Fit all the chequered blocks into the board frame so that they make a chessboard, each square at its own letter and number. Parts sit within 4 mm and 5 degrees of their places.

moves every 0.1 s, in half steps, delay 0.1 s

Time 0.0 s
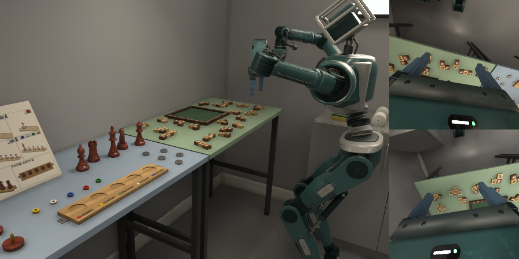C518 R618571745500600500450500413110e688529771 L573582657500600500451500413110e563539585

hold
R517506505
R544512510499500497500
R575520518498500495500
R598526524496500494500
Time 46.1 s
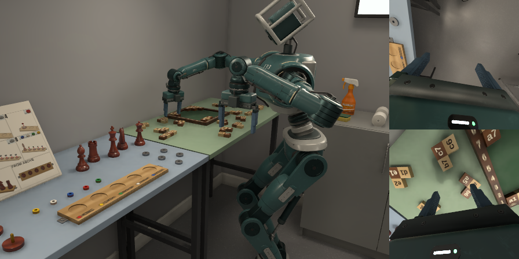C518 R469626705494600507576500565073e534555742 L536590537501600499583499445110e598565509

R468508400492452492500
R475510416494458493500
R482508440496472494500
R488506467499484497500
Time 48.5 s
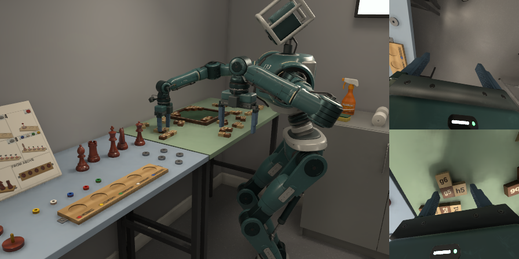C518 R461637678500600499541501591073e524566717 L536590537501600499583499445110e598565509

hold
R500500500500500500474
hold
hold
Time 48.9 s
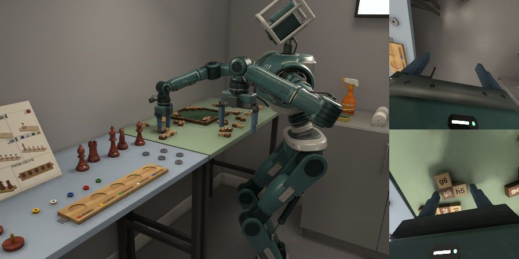C518 R461638678500600499542501591070e524566717 L536590537501600499583499445110e598565509

hold
hold
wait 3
R500490500
R501478503
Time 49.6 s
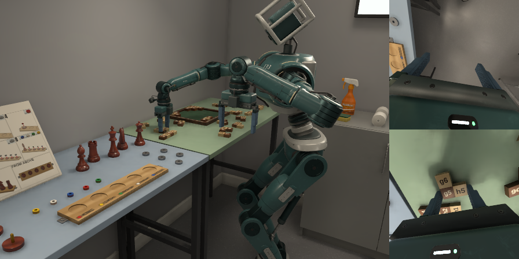C518 R461638678500600499542501591058e524566717 L536590537501600499583499445110e598565509

R509468519
R522464540
R537464568498502499500
R550468588498504499500
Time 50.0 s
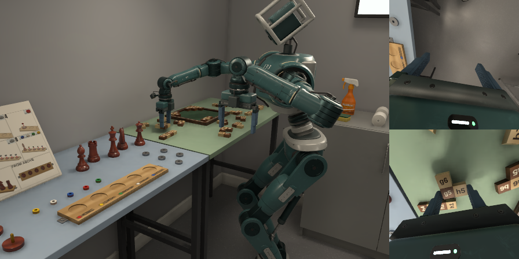C518 R464632683500600499542501591058e525562724 L536590537501600500583499445110e598565509

R557476602501506498500
R561486608501504498500e559476597
R561496608499504497500e568484591
R560498605498504499500
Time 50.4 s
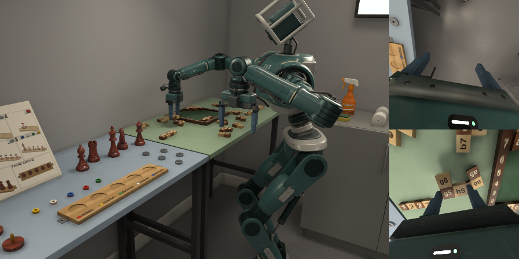C518 R475626704500600499544501590058e536557746 L536590537501600500583499445110e598565509

R559500607501504498500
R559500607501506498500
R558502605
R560502605500504500500
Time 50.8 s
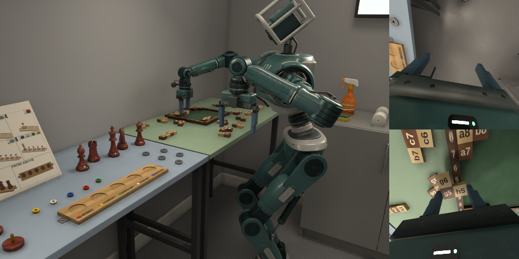C518 R488626727500600498547501588058e553556763 L536590537501600500583499445110e598565509

R560500605501504498500
R559500607501504498500
R558502605500504500500
R558504605500506500500
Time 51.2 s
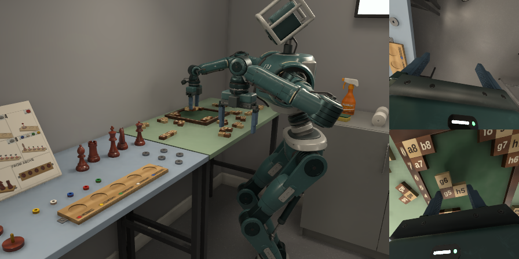C518 R501626750500600498550501587058e572558773 L536590537501600500583499445110e598565509

R552506593
R545508580501504498500
R530506554
R516504529
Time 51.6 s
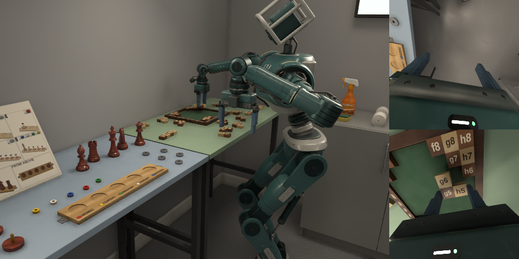C518 R512627771500600498553501585058e586559777 L536590537501600500583499445110e598565509

R507506514
R502508505
R500508500
R499506497
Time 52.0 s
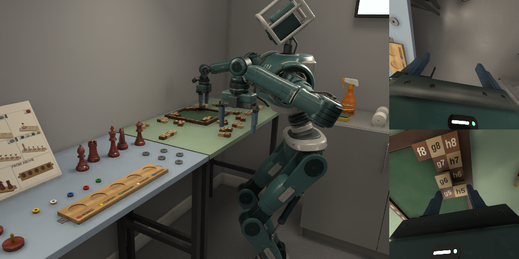C518 R515629775501600498553501585058e588560778 L536590537501600499583499445110e598565509

hold
hold
R500500500
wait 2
R500502500
R501506498
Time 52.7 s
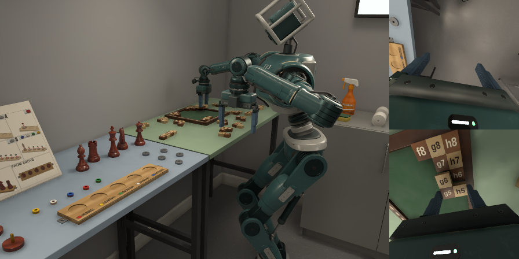C518 R514629775501600499553501585058e588560777 L536590537501600499583499445110e598565509

R501506498
R498506499
R498506499
R500506500
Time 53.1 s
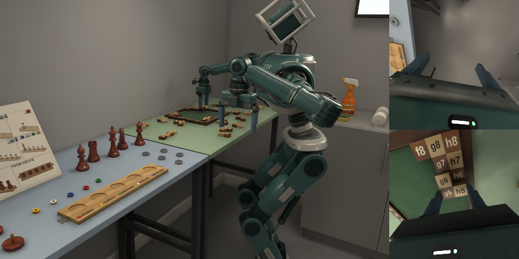C518 R514631775501600499553501585058e588560777 L536590537501600499583499445110e598565509

R499506502
R497506501
R497508501
R500508500
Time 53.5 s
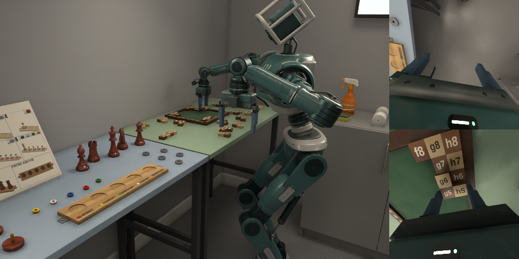C518 R514632775501600498553501585058e587560777 L536590537501600499583499445110e598565509

R501510503
R501510503
R501508503
R500504500502500501510
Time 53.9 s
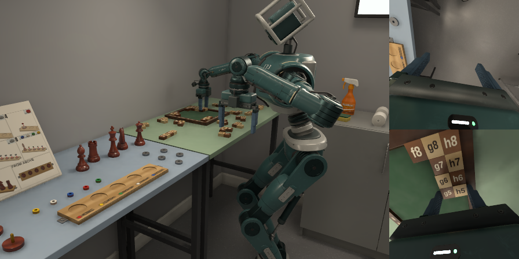C518 R514634775501600498553501585058e587561777 L536590537501600499583499445110e598565509

R500502500502500501506
hold
hold
hold
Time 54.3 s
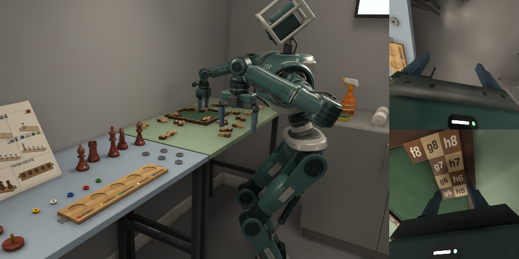C518 R514635775500600499553501585064e587561777 L536590537501600499583499445110e598565509

hold
R500486500
R503474503500502500500
R512464518499508502500
R528464538500516500500
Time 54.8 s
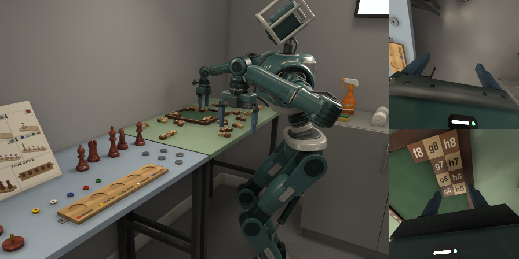C518 R515631776500600499554501584064e588560777 L536590537501600499583499445110e598565509

R547472563500526500500
R563484583500534500509
R574494596498540499500
R576498599500542500500
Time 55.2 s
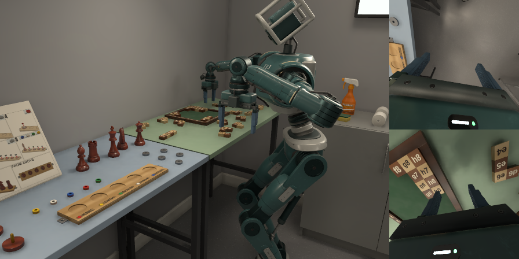C518 R526626791500600499571501570070e598560778 L536590537501600499583499445110e598565509

R575500601501542498500e543508496
R575500601501542498500e534512497 Le497506501
R576502599500542500500
R574506598502540501500
